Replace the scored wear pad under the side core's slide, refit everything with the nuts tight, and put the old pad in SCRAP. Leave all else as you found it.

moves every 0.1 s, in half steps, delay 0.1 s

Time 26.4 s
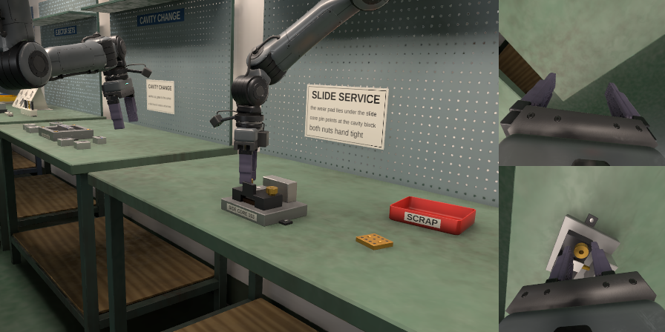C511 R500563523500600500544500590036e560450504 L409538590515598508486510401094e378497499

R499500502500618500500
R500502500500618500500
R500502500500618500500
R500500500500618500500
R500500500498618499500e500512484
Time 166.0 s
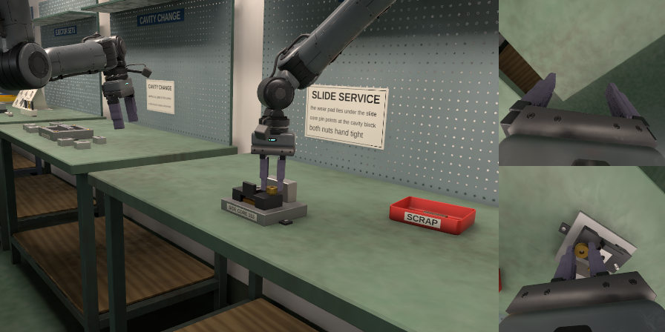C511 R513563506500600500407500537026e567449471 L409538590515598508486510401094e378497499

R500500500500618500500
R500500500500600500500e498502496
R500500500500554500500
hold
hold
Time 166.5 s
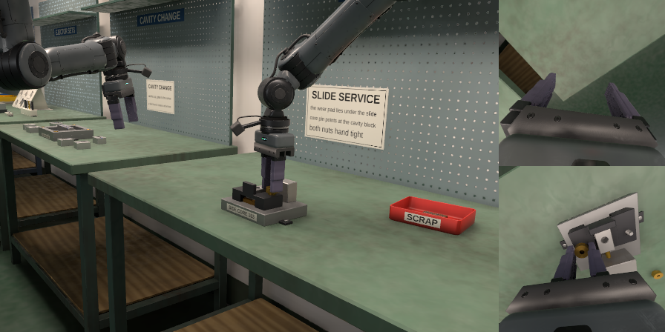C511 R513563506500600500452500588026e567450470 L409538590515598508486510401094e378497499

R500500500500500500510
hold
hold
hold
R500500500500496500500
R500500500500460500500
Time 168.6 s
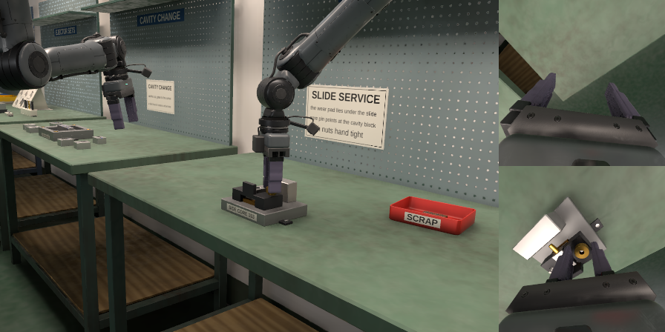C511 R513563506500600500541500409036e568446478 L409538590515598508486510401094e378497499

R500500500500384500500
R500500500500384500500
R500500500500384500500e501494514
R500500500500386500500
R500500500500386500500
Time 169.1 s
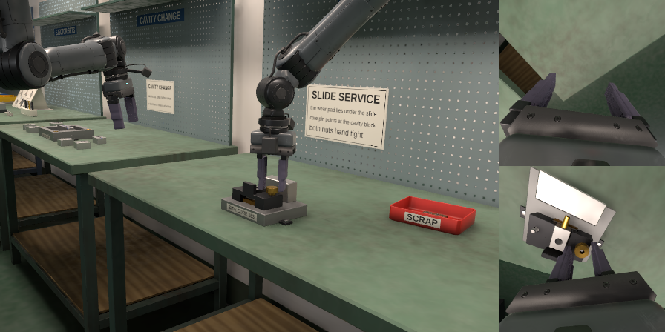C511 R513563506500600500600500494036e569445481 L409538590515598508486510401094e378497499

R500500500500384500500
R500500500500384500500
R500500500500384500500e503492515
R500500500500384500500
R500498500500388500464
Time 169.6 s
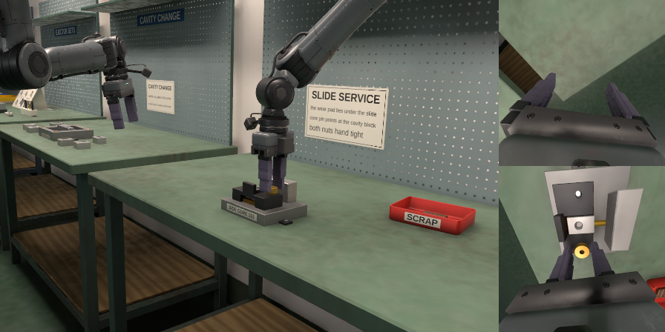C511 R513563506500600500551500586036e569444484 L409538590515598508486510401094e378497499

R500498500500424500500
R501500498500470500500
hold
hold
R500500500
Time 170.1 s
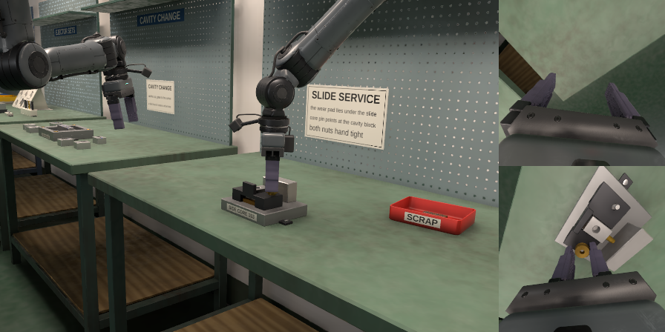C511 R513563506500600501508499600026e569443485 L409538590515598508486510401094e378497499

hold
hold
R500500500500548500500
R500500500500594500500
R500500500499610502500
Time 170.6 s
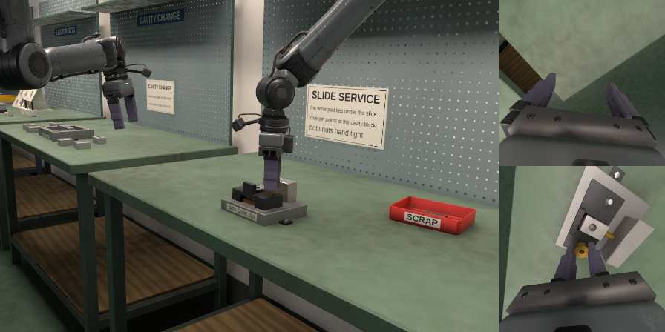C511 R513563506500600500541499591026e569444484 L409538590515598508486510401094e378497499

R500500500499612502500
R500500500500612500500e499502494
R500500500500610500500
R500500500500610500500
R500500500500612500500
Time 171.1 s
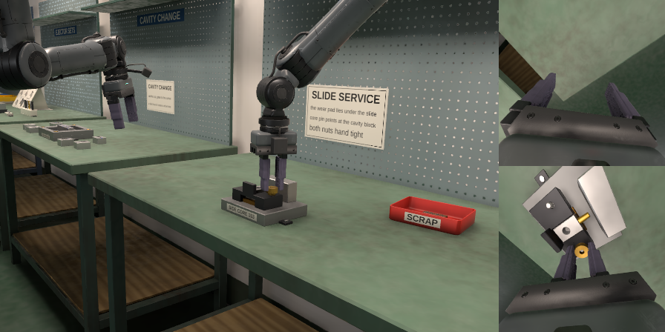C511 R513563506500600500600500509025e569445481 L409538590515598508486510401094e378497499

R500500500500612500500
R500500500500612500500
R500500500500612500500
R500500500500612500500
R500500500500610500500e498502496
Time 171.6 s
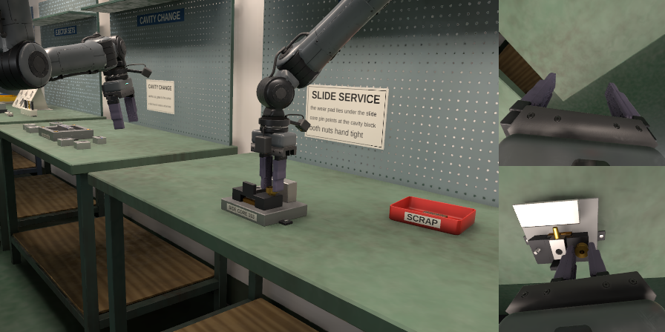C511 R513563506500600500556500417025e568446477 L409538590515598508486510401094e378497499

R500500500500610500500
R500500500500612500500
R500500500500612500500
R500500500500612500500
R500502500500612500500
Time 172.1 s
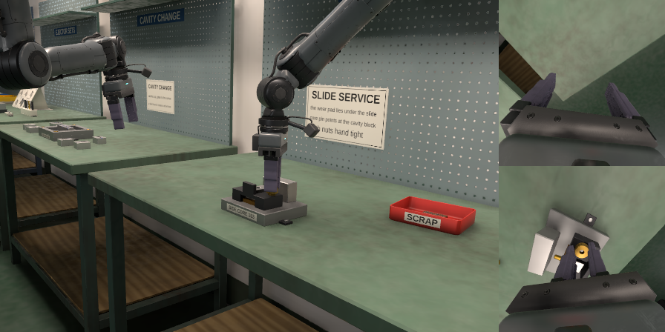C511 R513563506500600500456500410025e568447475 L409538590515598508486510401094e378497499

R500502500500612500500
R500502500500610500500e501502496
R500502500500610500500
R500502500500612500500
R500502500500612500500
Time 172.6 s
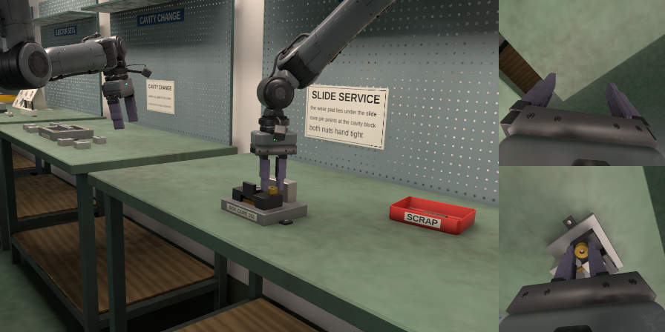C511 R513563505500600500400500494025e567448472 L409538590515598508486510401094e378497499

R500502500500610500500
R500500500500606500500
R500500500500600500500
R500500500500588500500
R500500500500572500500e500500497
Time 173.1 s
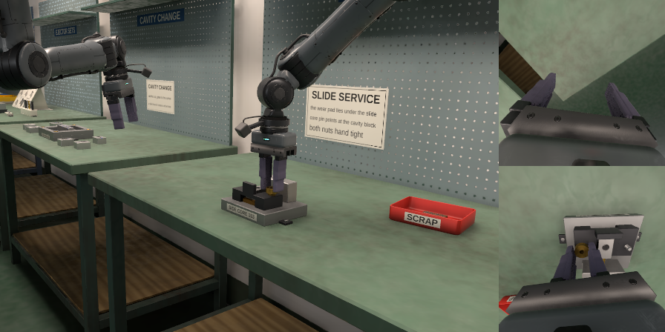C511 R513563505500600500436500577026e566450469 L409538590515598508486510401094e378497499

R500500500500544500500
hold
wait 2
R500500500500502500510
hold
hold
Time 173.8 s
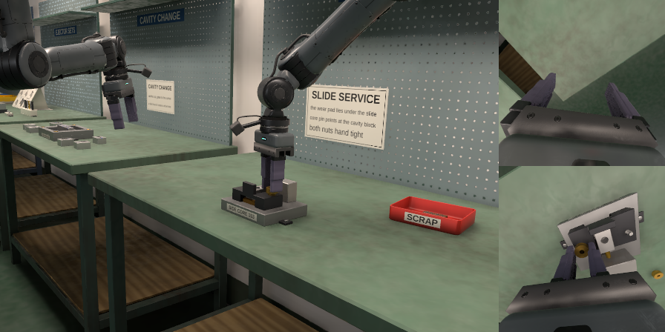C511 R513563506500600500451500587026e566450469 L409538590515598508486510401094e378497499

hold
hold
hold
R500494500
R500480500
R502472510501490498500
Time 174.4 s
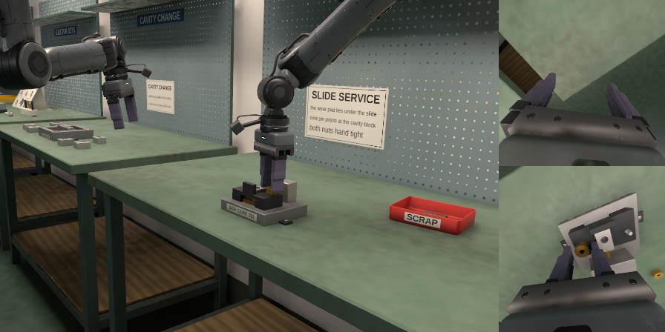C511 R513561506500600500452500588036e567449469 L409538590515598508486510401094e378497499

R504472524501472498500
R506476543500446500500
R511484566499418502500
R512490580500402500500
R513494585500396500500
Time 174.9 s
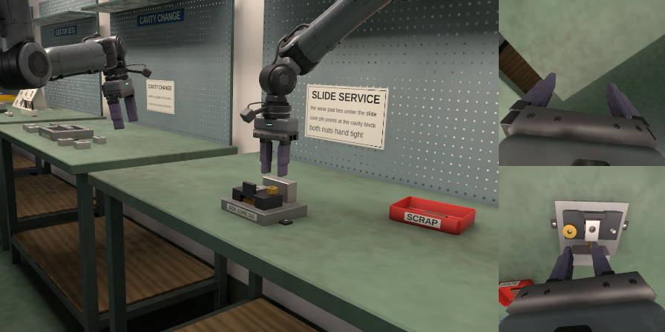C511 R515556519500600500411500545036e567450476 L409538590515598508486510401094e378497499

R513498585500392500500e486516561
R513502585500392500500e486512564
R513506585501392498500
R513510585501392498500
R513512585500392500500
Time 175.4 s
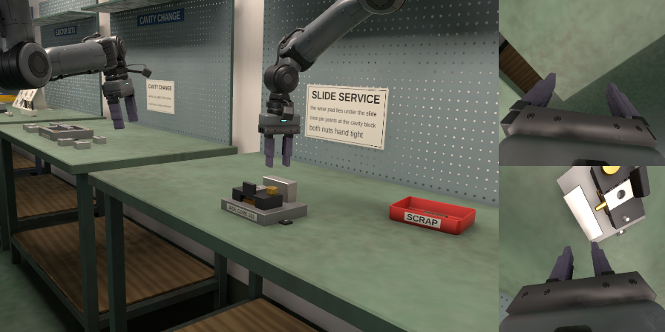C511 R519557543500600501415500447036e563454493 L409538590515598508486510401094e378497499

R513516585498392499500
R513522585501392498500
R512528583500394500500e469502570
R512534574500406500500e465500567
R509538562501424498500
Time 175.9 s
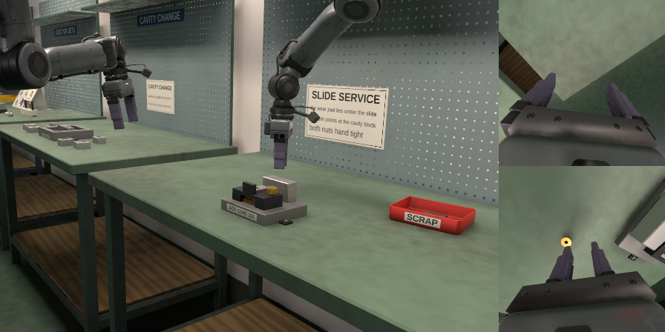C511 R522563566500600500496500400036e554455511 L409538590515598508486510401094e378497499

R507538539501448498500
R503534521500472500500
R502524507502488501500
hold
R501502498
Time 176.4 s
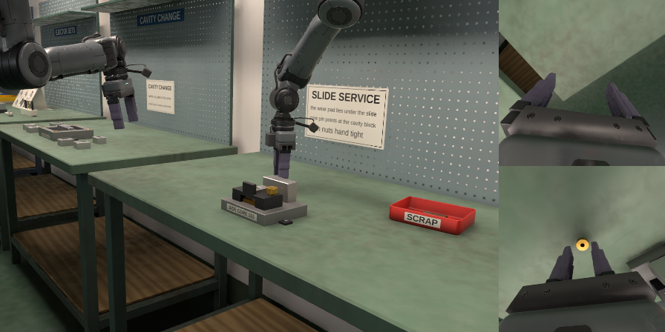C511 R523571572500600500523500403036e549458517 L409538590515598508486510401094e378497499

hold
hold
R498510499
R498520499
R498524499498500499500
R500522500
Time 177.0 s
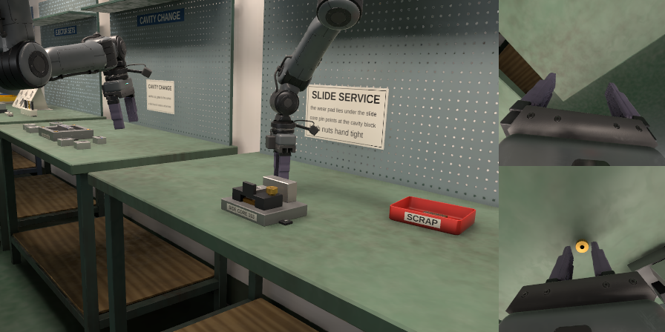C511 R523574572500600500523500403036e547459518 L409538590515598508486510401094e378497499

R500518500
R500516500
hold
hold
hold
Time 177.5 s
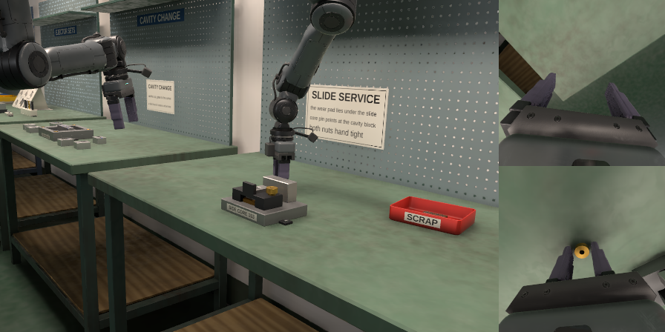C511 R523578572500600500523500403036e545461518 L409538590515598508486510401094e378497499

R503500500500500500464
hold
R500500500
hold
hold
hold
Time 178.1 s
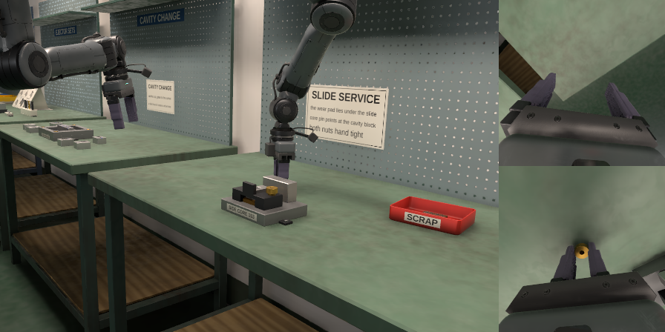C511 R523578572500600500523500403025e545461518 L409538590515598508486510401094e378497499

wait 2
R500488500
R498474499500496500500
R495466491500478500500
R489464478500454500500
R484466463500428500500
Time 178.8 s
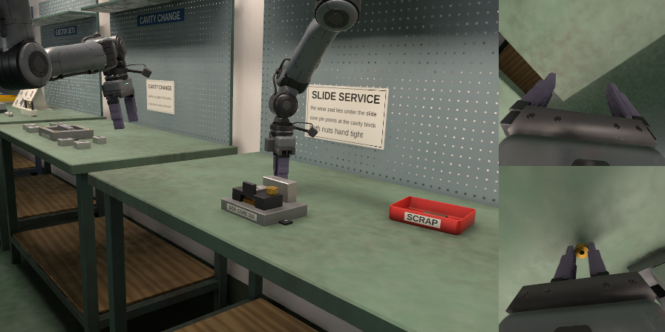C511 R522572570500600500534500406025e549457517 L409538590515598508486510401094e378497499

R478466454500410500500
R477468450499402502500
R477472450499400502500
R477474450500398500500e521468497
R474476450500398500500e518468500
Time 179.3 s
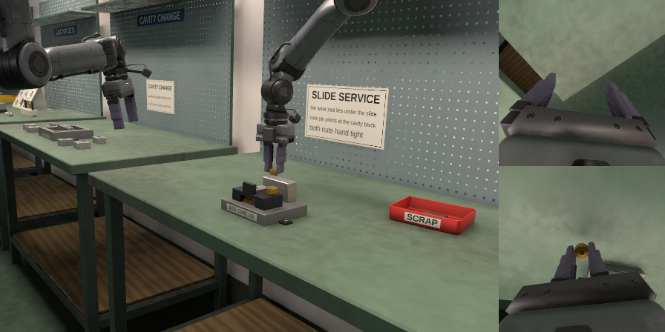C511 R516563557500600500594500467025e557448513 L409538590516598508486510401094e378497499

R475478451499400502500
R477480450499400502500
R477480450500398500500
R474482450500398500500
R475484451500398500500
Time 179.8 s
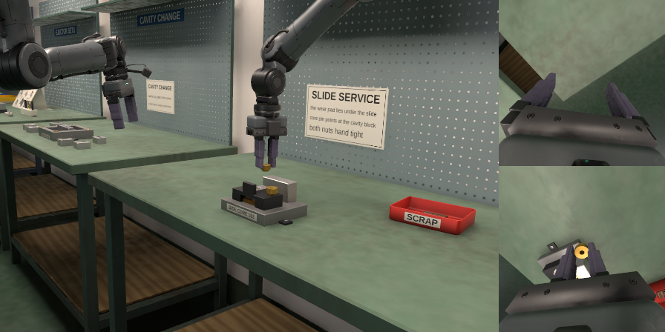C511 R509557543500600500581500559025e561442512 L409538590515598508486510401094e378497499

R477484450500398500500e503482505
R477486450500398500500
R475490451500400500500
R475494451497402500500
R477498455497410500500
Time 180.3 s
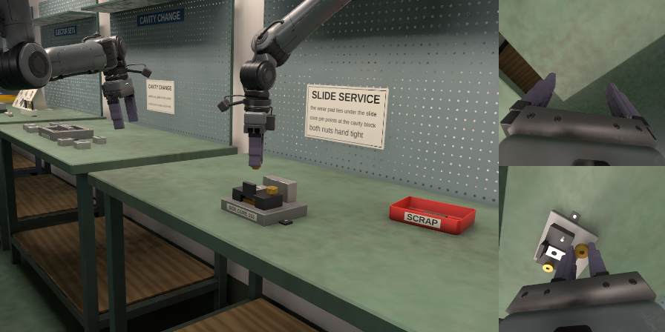C511 R503554529500600500498500600025e561439513 L409538590515598508486510401094e378497499

R484508466500428500500
R489518475500448500500
R493522486500472500500
R498524496
R501516498
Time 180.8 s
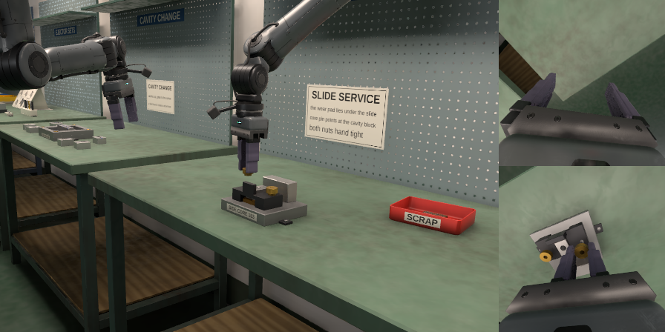C511 R499558522500600500450500586025e559442515 L409538590515598508486510401094e378497499

hold
hold
R500504503
R500508503
R499508502
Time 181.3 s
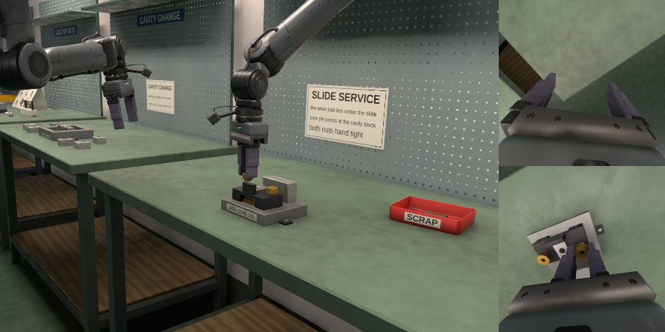C511 R499560523500600500450500587025e559443515 L409538590515598508486510401094e378497499

R498508499
R500508500500506500500
R500508500500512500500
R500506500500524500500
R500506500502540501500e501506493
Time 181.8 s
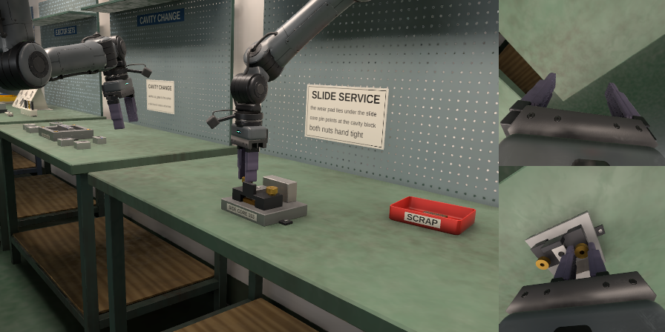C511 R499562522500600500459500591026e558445515 L409538590515598508486510401094e378497499

R500504503502570501500
R500504503500596500500
R500504503500608500500
R502504501500612500500
R502504501500612500500
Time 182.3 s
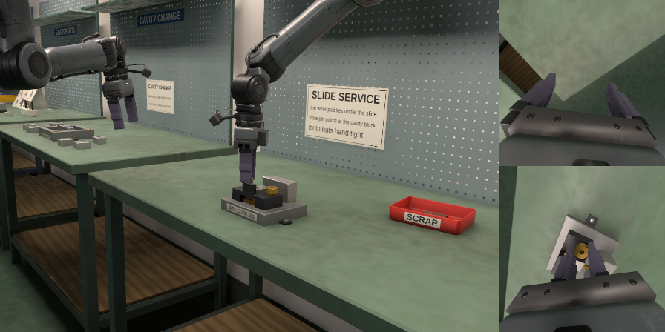C511 R499562523500600500542500591025e560448508 L409538590515598508486510401094e378497499

R502504501500610500500
R502504501500610500500
R502504501500612500500e498512483
R502504501500612500500
R502504501500610500500
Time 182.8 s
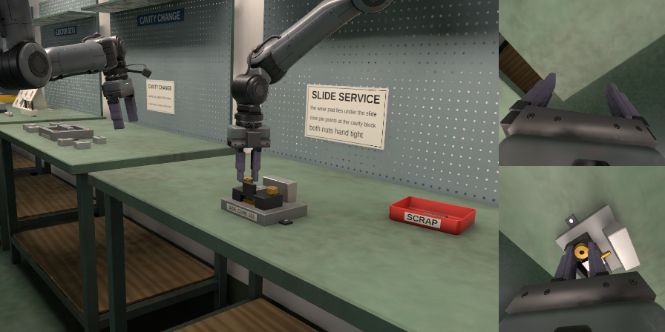C511 R499562523500600500600500509025e561451502 L409538590515598508486510401094e378497499

R502504501500610500500
R502504501500612500500
R502504501500610500500
R502504501500610500500
R502504501500612500500e497512485
